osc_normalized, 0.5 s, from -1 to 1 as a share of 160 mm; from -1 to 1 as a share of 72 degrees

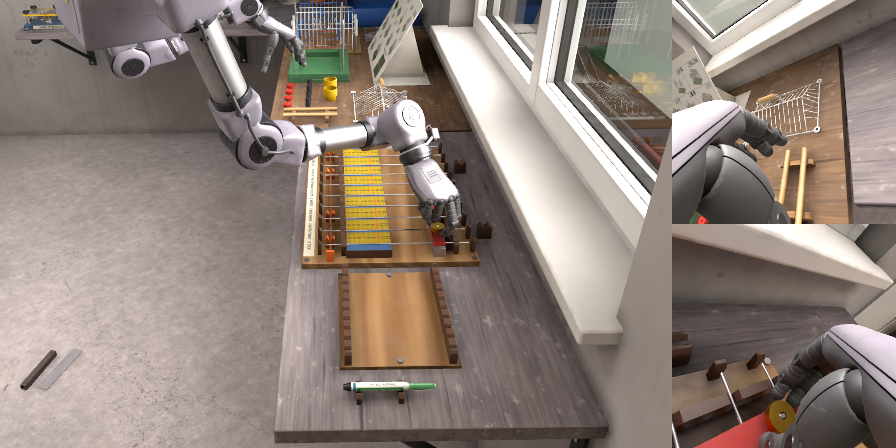R 485 -302 49, 1 -1 -100, 10 -100 1, 30, tips 15 24 124, 22 68 125, 5 71 126, -12 43 57, -28 40 52. L 487 386 190, 0 0 -100, -100 0 0, 96, tips 15 12 123, 26 -105 124, 5 -106 125, -16 -106 122, -40 -102 103. Base. Camera -245 -1141 743, 43 73 -53, 86 -51 -1

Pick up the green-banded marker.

[-0.001, 0.000, 0.083, 0.000, 0.000, 0.000, 0.29, 0.002, 0.006, 0.000, -0.004, -0.003, 0.000, 0.000, -0.012, 0.000, 0.002, -0.009, 0.034, 0.002, -0.015, 0.027, 0.000, 0.000, 0.000, 0.000, 0.000, 0.000, -1.00, 0.000, 0.000, 0.000, 0.000, 0.000, 0.000, 0.000, 0.000, 0.000, 0.000, 0.000, 0.000, 0.000, 0.000, 0.000, 0.000, 0.000, 0.000]
